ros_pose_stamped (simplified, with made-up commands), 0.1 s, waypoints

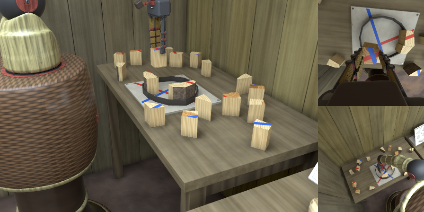R 454 231 186, 0 1 -100, 35 -94 -1, 45. Base. Camera 258 -904 497, 15 88 -44, 98 -17 -1
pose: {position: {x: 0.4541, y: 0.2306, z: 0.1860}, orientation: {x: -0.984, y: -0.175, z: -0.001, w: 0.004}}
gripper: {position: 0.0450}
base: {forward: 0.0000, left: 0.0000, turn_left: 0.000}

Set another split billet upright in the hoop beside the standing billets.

pose: {position: {x: 0.4630, y: 0.1985, z: 0.1803}, orientation: {x: -0.984, y: -0.180, z: -0.001, w: -0.001}}
gripper: {position: 0.0403}
base: {forward: 0.0005, left: 0.0002, turn_left: 0.000}
